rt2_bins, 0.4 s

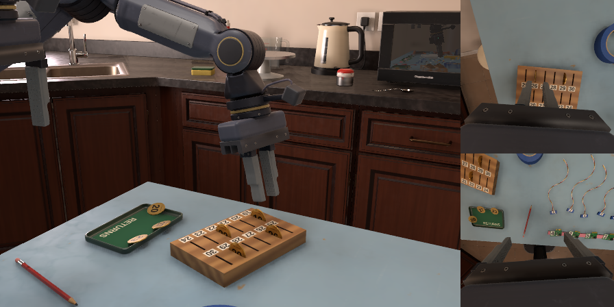R 445 -14 248, 0 0 -100, 0 -100 0, 110. L 691 250 98, 23 -11 -97, -44 -90 0, 22. Camera 872 -418 381, -32 90 -30, 94 34 -1

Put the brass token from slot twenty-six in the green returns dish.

0 128 128 128 128 128 128 0 132 130 112 128 128 126 203
